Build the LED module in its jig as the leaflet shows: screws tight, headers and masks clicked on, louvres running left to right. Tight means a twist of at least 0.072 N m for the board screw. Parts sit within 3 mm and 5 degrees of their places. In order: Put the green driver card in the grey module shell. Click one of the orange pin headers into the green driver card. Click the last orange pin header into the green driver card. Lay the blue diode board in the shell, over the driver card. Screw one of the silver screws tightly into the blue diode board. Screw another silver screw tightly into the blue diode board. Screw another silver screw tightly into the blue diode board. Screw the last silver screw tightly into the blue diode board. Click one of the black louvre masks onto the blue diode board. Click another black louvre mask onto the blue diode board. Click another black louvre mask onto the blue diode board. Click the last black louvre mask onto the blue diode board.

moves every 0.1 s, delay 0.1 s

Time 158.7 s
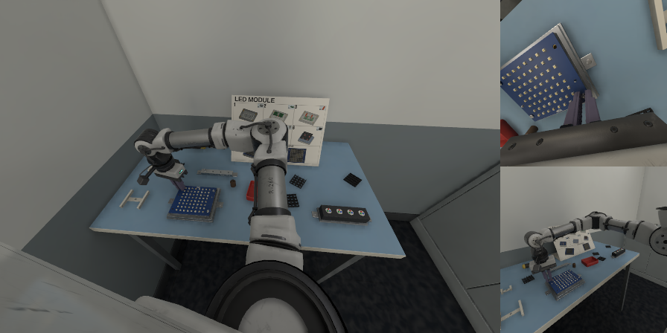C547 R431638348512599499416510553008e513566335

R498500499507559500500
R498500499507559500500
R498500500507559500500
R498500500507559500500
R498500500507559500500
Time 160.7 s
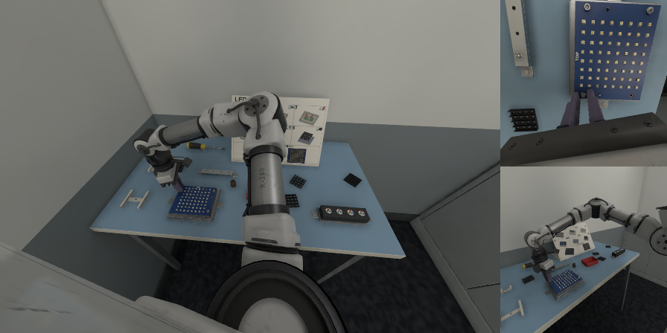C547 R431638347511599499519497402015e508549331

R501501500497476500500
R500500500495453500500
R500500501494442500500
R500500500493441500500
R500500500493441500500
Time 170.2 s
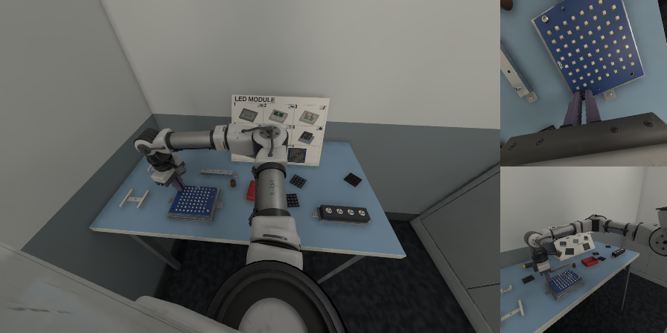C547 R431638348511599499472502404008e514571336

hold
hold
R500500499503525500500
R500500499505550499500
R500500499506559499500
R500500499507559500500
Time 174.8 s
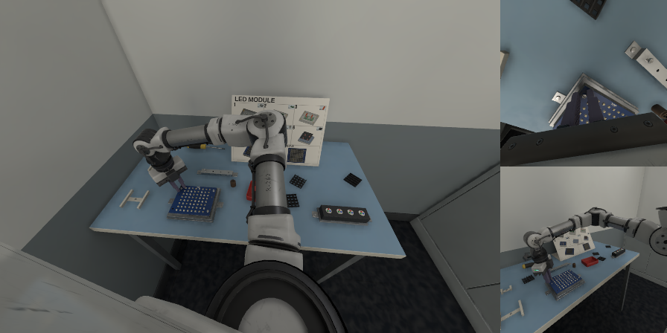C547 R431638348512599500555494583014e512562335

R500500500493441501500
R500500500493441500500
R500500500493440500500
R500500500493440500500
R500500500493440500500
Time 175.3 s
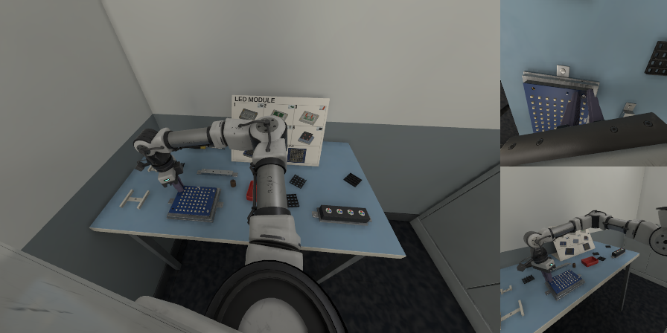C547 R431638348511599500450506586014e513566335

R500501500493440501500
R500501500493441501500
R500500500493441500500
R500500500493440500500
R500500500493440500500
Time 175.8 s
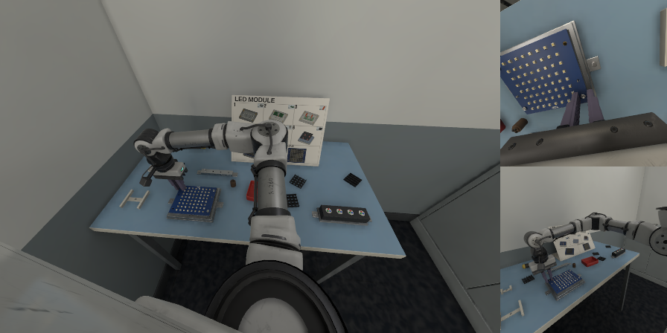C547 R431638348511599499401511492014e513569335

R500500500493441500500
R500500500493441500497
R500500500493440501500
R500500500493444501500
R500500500496465500500
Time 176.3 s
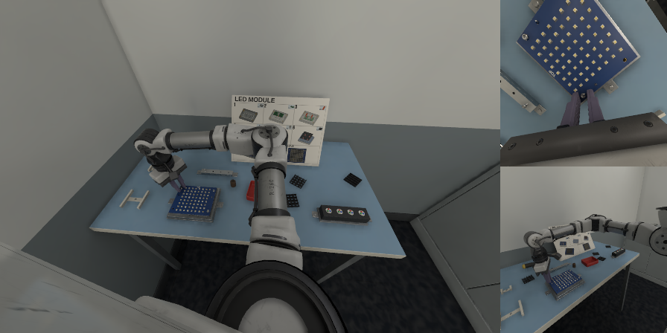C547 R431638348511599499461503408011e514571336

R500500500499487500497
hold
R500500499500500500497
hold
hold
R500500499503525500500
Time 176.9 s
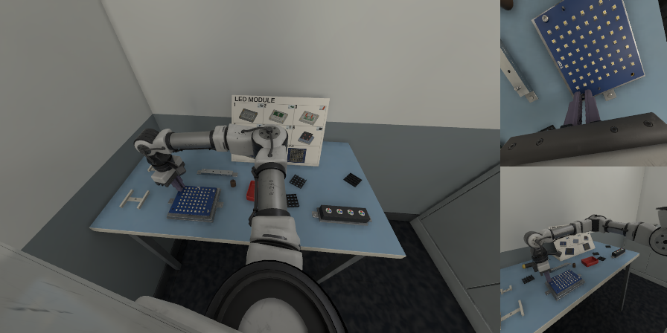C547 R431638348511599499472502404007e514571336

R500500500506550499500
R500500499506559499500
R500500499507560500500
R500500499507559500500
R500500499507559500500
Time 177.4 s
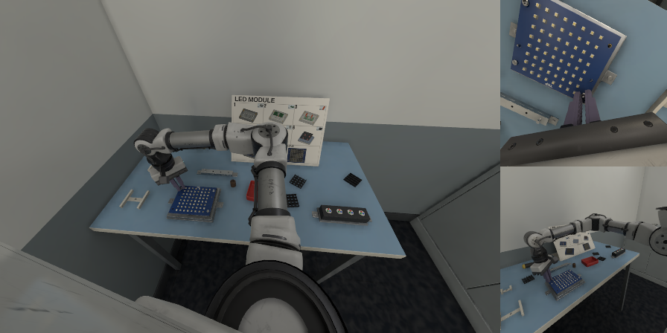C547 R431638348511599500407510463007e513569335

R499500499506560499500
R499500499506560499500e498499500
R499500499507559500500
R499500499507559500500
R499500499507559500500
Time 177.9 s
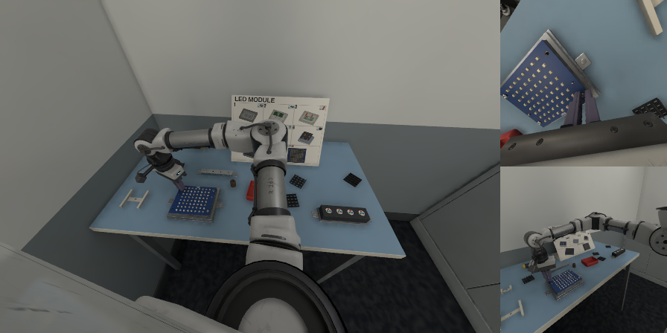C547 R431638348511599500426509567007e513567335

R499500499507560500500
R498500499507560500500
R498500500507559500500
R498500500507559500500
R498500500507559500500
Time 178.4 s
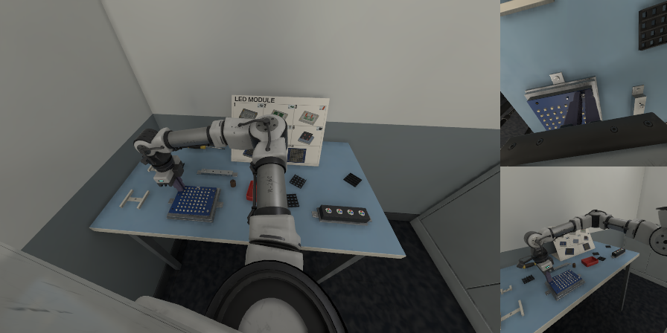C547 R431638348512599499527497596007e512563335

R498500500507560500500
R498500500508560500500
R499500500508559500500
R499500501507559500500
R499500501507560500500
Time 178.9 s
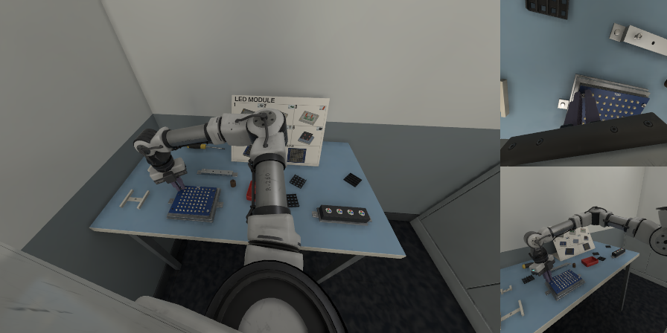C547 R431638347512599499598489519007e511558334

R499500501507560500500
R499500501508559499500
R499499500507559499500
R499499500507559500500
R499499501507556500507
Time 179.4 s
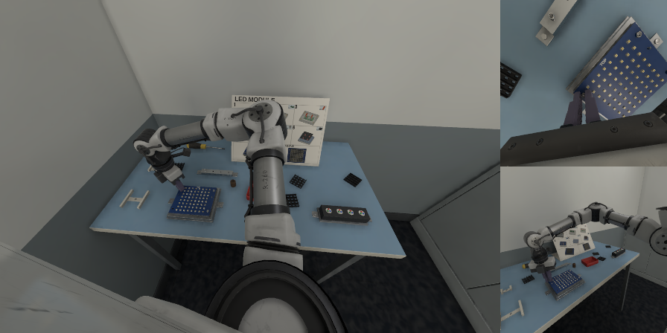C547 R431638347511599499560492420008e509553332

R500500500504535500500
R500500500501513500500
hold
hold
hold
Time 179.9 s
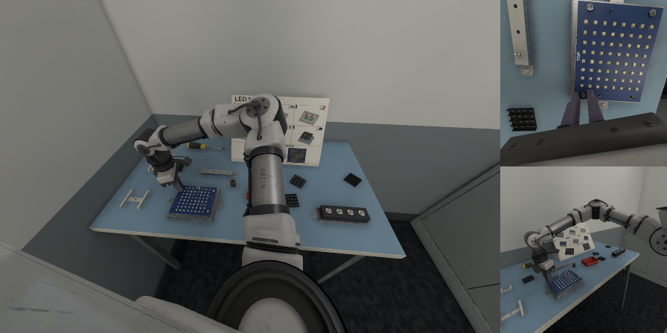C547 R431638347511599499522496402014e508551332

R500500500500497500500
R500500500498478500500
R500500500495458500500
R500500500494450500500
R501500501494448500500
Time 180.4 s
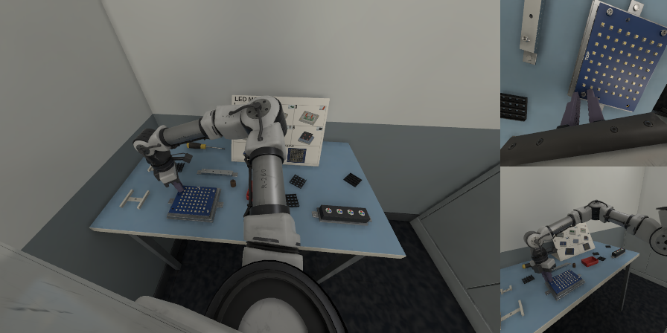C547 R431638347512599499559492420014e509554333

R500500500494447500500
R500500500494447500500
R500500500494448501500
R501501500494448501500
R500500500494447500500
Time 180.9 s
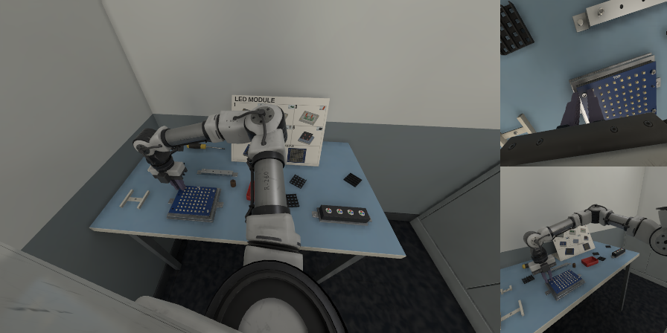C547 R431638348511599499599489504014e511559334

R500500500494447500500
R500500500494448500500
R500500500494448501500
R500500500495447503500
R500501500496447506500
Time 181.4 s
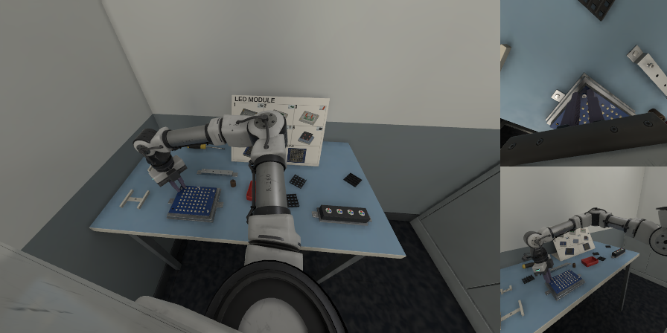C547 R431638347511599499551495586014e513563335

R500501500497447507500
R500502500498451507500
R500501501500469505500
R500500500500489502500
hold
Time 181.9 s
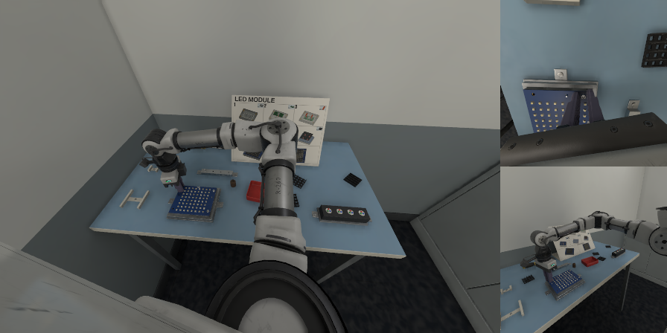C547 R431638348500600501477499597014e519566334

hold
R500500500500500500485
hold
hold
hold
hold
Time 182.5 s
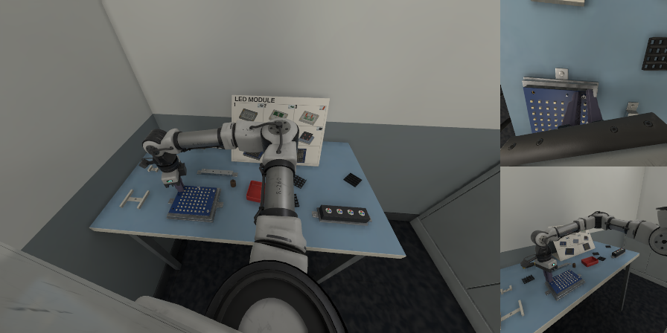C547 R431638347500600500477500597008e519566334

hold
R500501500500501500500
R501501500500507500500
R501501500500512500500
R501501500500516500500
R500501500500517500500
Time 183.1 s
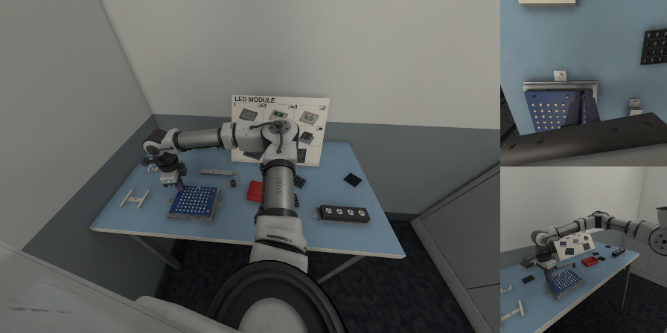C547 R431638348500600501492499600007e520566334

R500501500500517500500
R500501500499515500500
R500501500499509500500
hold
hold
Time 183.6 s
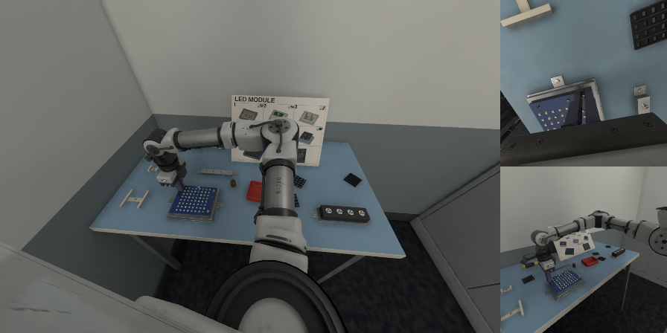C547 R431638348500600500512500599007e519565334

R500501499500509500500
R500501499500517500500
R500501499500521500500
R500501499500520500500
R500501499500513500500
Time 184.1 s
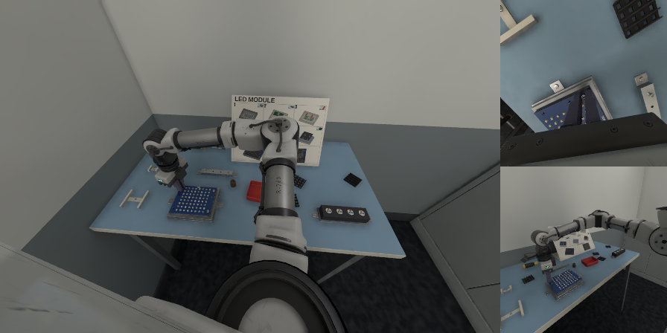C547 R431638348500600501538500593007e519564334

hold
hold
R500500500
hold
hold
hold
R500500500500500500511
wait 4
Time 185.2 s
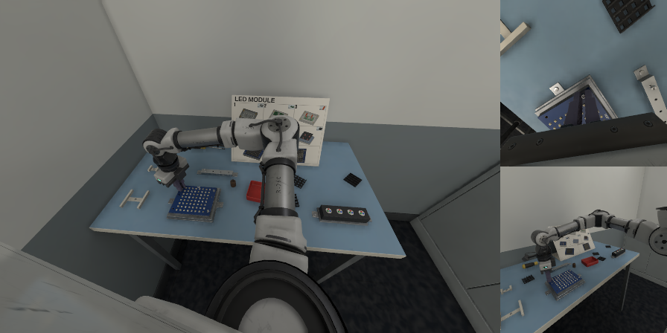C547 R431638348500600501542499591014e519564334

hold
hold
hold
R500494500500499500500
R501488502500498500500
R507485511500495500500
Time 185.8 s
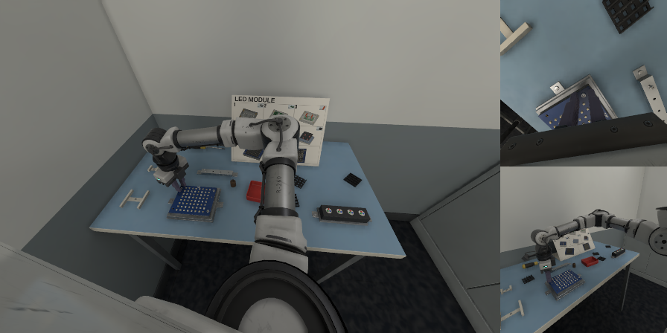C547 R431636348500600501541499591018e520563334

R515485522499491500500
R523490535499487500500
R528495543500485500500
R528501542500486499500
R525504537500487500500
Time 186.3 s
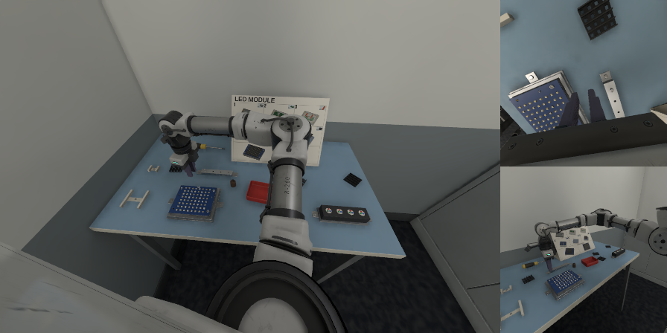C547 R443631366500600500519500598018e526563333

R518509527500490500500
R512511518501493500500
R505512509501496500500
R502510503500498500500
R500506500
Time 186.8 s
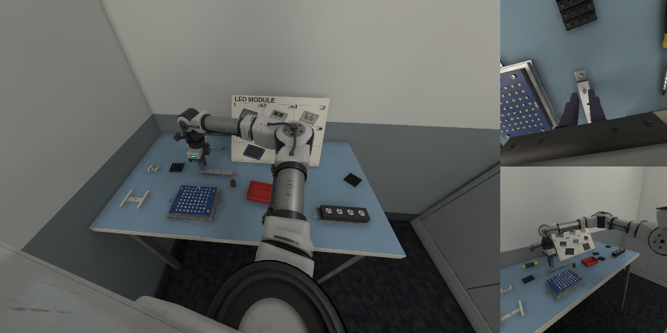C547 R448637375500600500507500600018e528568333

R500502500
hold
hold
R500504500
R500507500
R500508500
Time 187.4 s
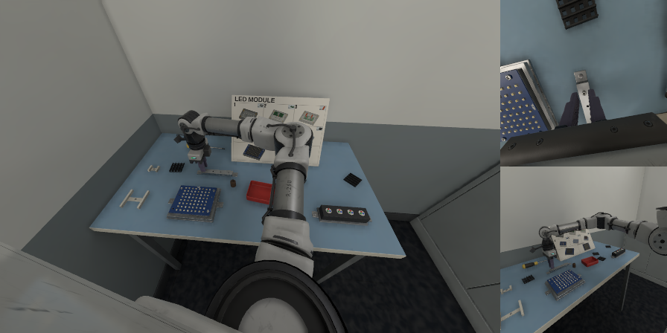C547 R449639375500600500507500600018e528569333

R500506500
R500504500
R500502500
hold
R500500500500500500488
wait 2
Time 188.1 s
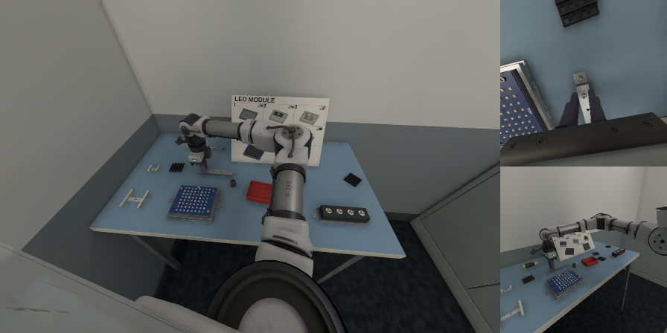C547 R449641375500600500507500600018e528569333

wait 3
R500500500500500500497
hold
hold
R500496500
R500491499
R498485495
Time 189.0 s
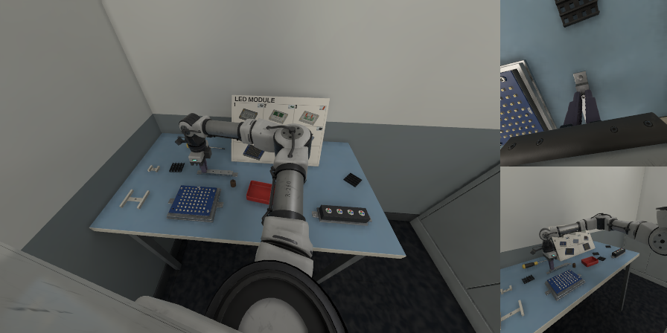C547 R449639375500600500507500600008e528568333

R495481487
R489483473
R484488460
R479494449
R477498444
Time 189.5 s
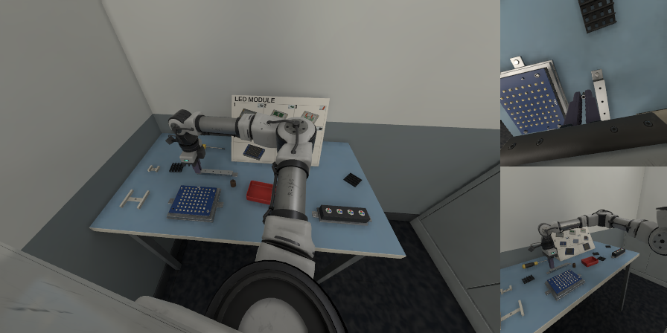C547 R443632361500600500507500600008e528563332

R477500443
R478500446500500500500
R480500452
R484501460
R488502470
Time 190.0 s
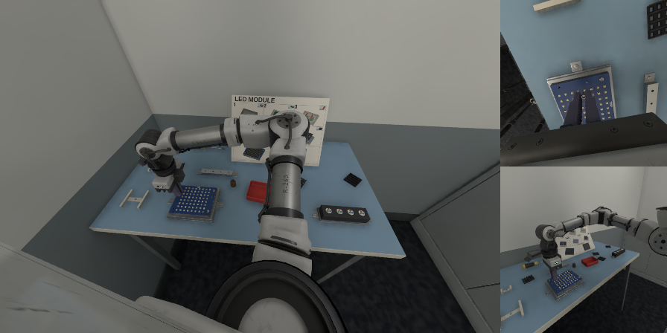C547 R432632333500600501507499600008e521560333

R491503479
R495506489
R499508497
R500506500
R500502500
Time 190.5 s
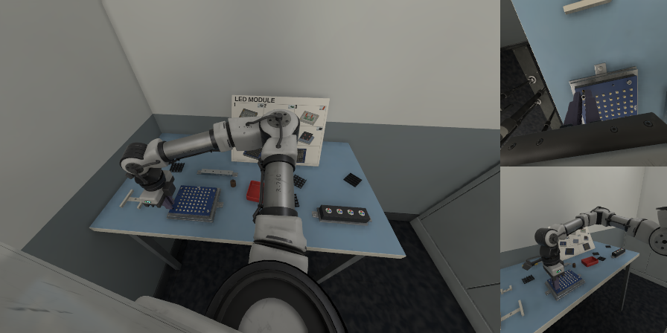C547 R430634325500600500507500600008e518560334

hold
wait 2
R501501500
R501502500500501500500
R500503500
R500504500
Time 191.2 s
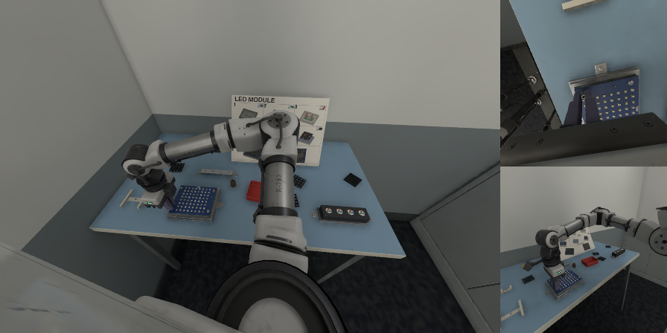C547 R430635325500600500508500600008e518561334

R500505500
R500505500
R500505500
R500504500
R500503500
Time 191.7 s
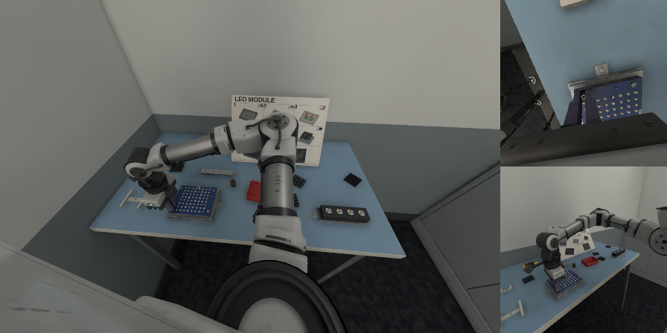C547 R430638325500600500508500600008e518562334

R500502500
R500500500
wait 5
R500500500500508495500
R500500499500519490500
R499500500502534491500
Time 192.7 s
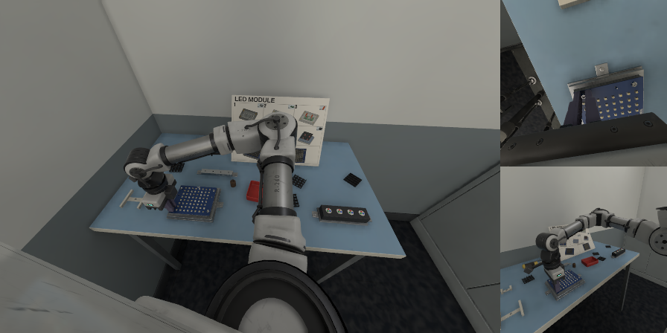C547 R430638325505600500516499599008e513561334

R499500500504547495500
R500500500506554498500
R500500500507555499500
R500500499507555500500
R499500499507555500500
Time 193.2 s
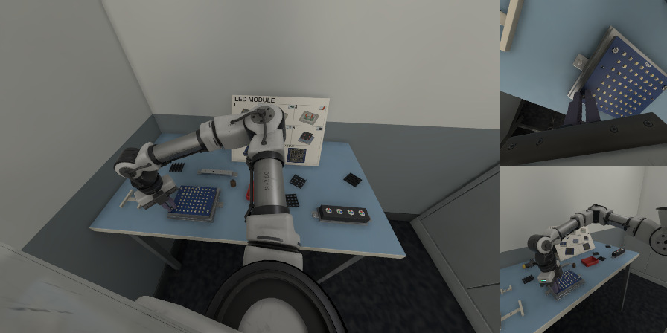C547 R430638325512599499587490548008e509555333

R499500499506555500500
R499500499506555499500
R499500499506555499500e498497499
R499500499506555500500e501504501
R499500499506555500500
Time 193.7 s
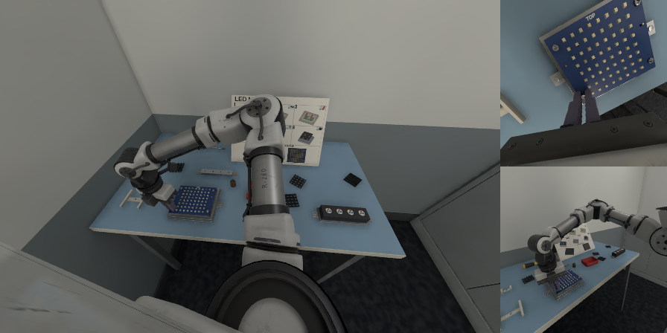C547 R430638325512599499586489450008e509552332

R499500499506551500507
R499500499504532500500
hold
hold
R500500501499496500500
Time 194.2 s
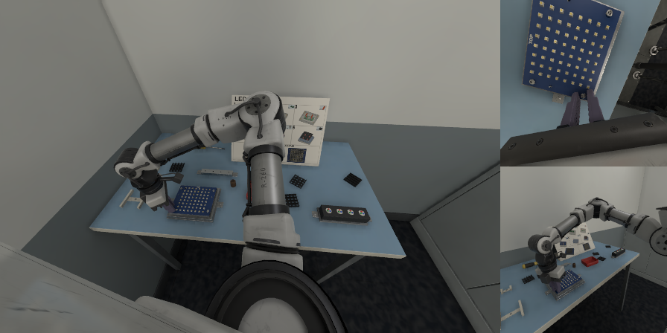C547 R430638325511599499543494410015e508549331

R500500501497476500500
R500500500495454500500
R500500500494443501500
R500501500493441501500
R500500500493441500500
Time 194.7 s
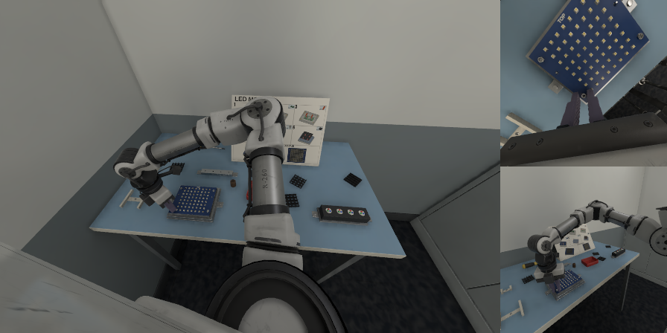C547 R430638325511599499590489457015e509554333

R500500500493441500500
R500500500493441500500
R501501500493441500500
R500500500493441501500
R500500500493441501500
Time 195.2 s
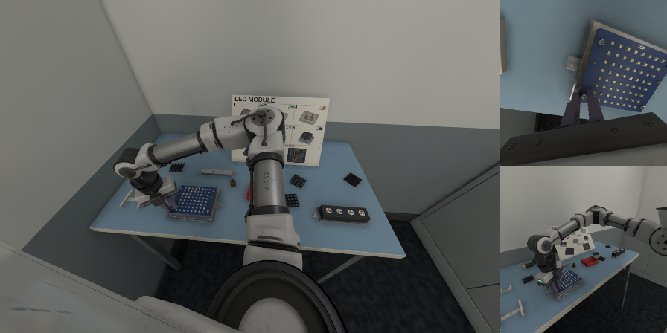C547 R430638325512599499578491561015e510560334

R500500500493441501500
R500501500493441500500
R500500500494441500500
R500500500493441501500
R500500500493441501500
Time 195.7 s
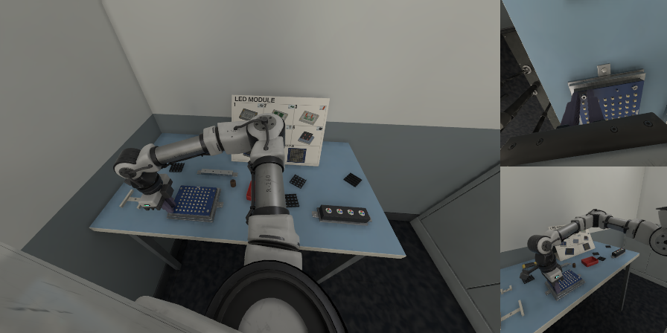C547 R430638325512599500481502598015e511565335

R500500500493441500500e503512502
R500500500493441500500
R500501500493441500500
R500501500493441501500
R500500500493441501500
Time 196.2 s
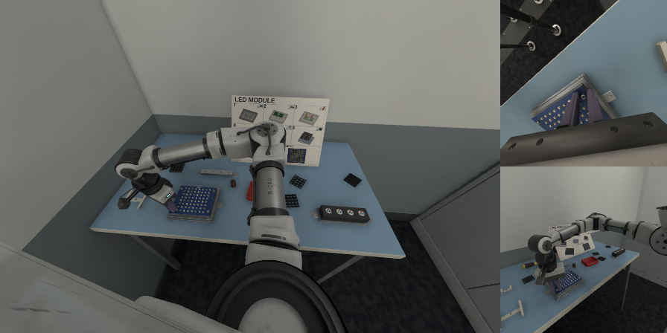C547 R430638325511599499404511527015e512570336

R500500500493441500500
R500500500493440500500
R500500500493440501500
R500500500493441501497
R500501500493441500500
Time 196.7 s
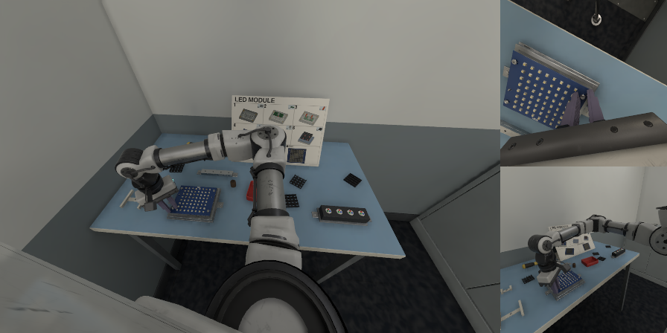C547 R430638325511599499434506425015e513572336

R500501500494445500500
R500500500496465500500
hold
R500500500500498500497
hold
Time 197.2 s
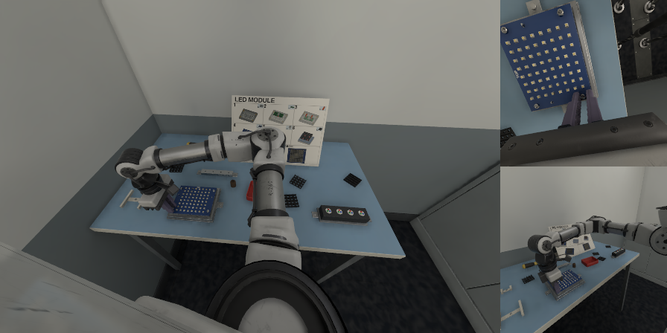C547 R430638325512599499491500400009e512573336

R500500499500500500497
hold
hold
R500500499503525500500
R500500499506549500500e502501500
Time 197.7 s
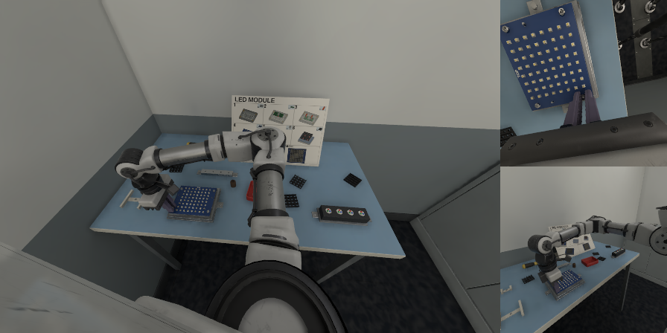C547 R430638325511599499478502402008e512573336

R500500499507559500500
R500500499507560500500
R500500499506560500500
R499500499506560499500
R499500499507560499500
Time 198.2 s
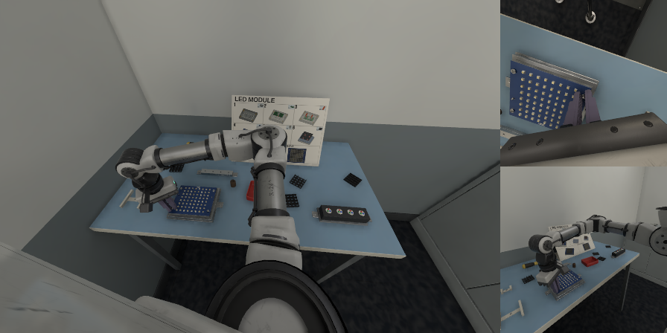C547 R430638325511599499404510475008e513571336

R499500499507560500500
R500500499507560500500
R500500499507560500500
R499500499507559499500
R499500499507559499500
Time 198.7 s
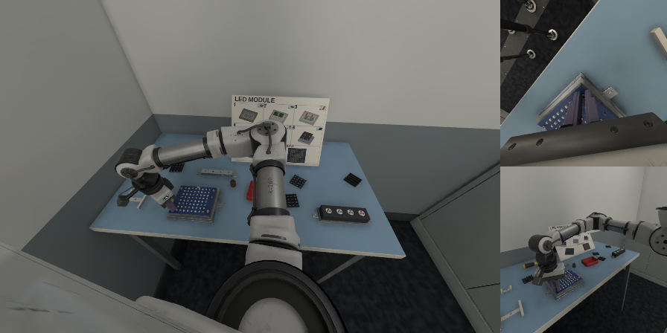C547 R430638325512599500435508575008e512567335

R499500499507559500500
R499500499507560500500
R499500500507560500500
R499500500507559500500
R499500500507559500500
